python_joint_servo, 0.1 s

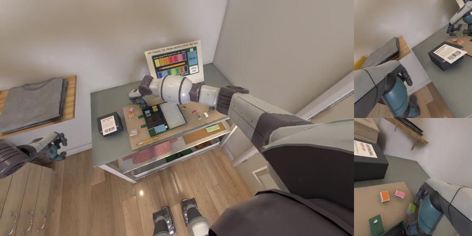R joints 61 22 -75 76 49 -46 14, 745 57 14, 0 -1 -100, 74 67 0, 17, tips 24 32 134, 25 84 135, 9 55 92. L joints -3 82 -19 124 32 -47 61, 483 441 112, -1 0 -100, -100 -8 1, 17, tips 24 -32 133, 26 -84 135, 8 -54 93. Torso joints 565. Camera 100 -22 733, 53 -17 -83, -31 -95 0
right.servo_j([1.072, 0.384, -1.306, 1.330, 0.855, -0.809, 0.239])
right.gripper.move(0.017)
right.move_thumb(0.024, 0.032, 0.134)
right.move_index(0.025, 0.084, 0.135)
right.move_middle(0.009, 0.055, 0.092)
left.servo_j([-0.060, 1.437, -0.325, 2.163, 0.563, -0.824, 1.072])
left.gripper.move(0.017)
left.move_thumb(0.024, -0.032, 0.133)
left.move_index(0.026, -0.084, 0.135)
left.move_middle(0.008, -0.054, 0.093)
torso.move(0.565)

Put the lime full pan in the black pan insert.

right.gripper.move(0.010)
right.move_thumb(0.025, 0.037, 0.134)
right.move_index(0.026, 0.080, 0.135)
